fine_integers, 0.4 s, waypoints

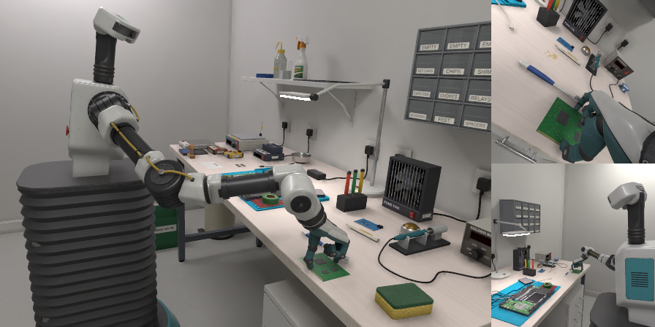R 490 -661 10, -1 0 -100, 100 1 -1, 42, tips 15 8 120, 15 86 119, 6 44 69, -10 40 61, -21 40 56. Camera -15 -1268 460, 41 88 -26, 91 -41 4
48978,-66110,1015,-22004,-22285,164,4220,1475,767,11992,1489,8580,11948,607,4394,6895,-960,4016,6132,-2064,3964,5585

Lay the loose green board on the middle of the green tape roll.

50350,-66082,3122,-21984,-22286,137,2641,1669,3623,11344,1805,5776,11340,608,4396,6412,-953,4105,5662,-2098,4071,5242
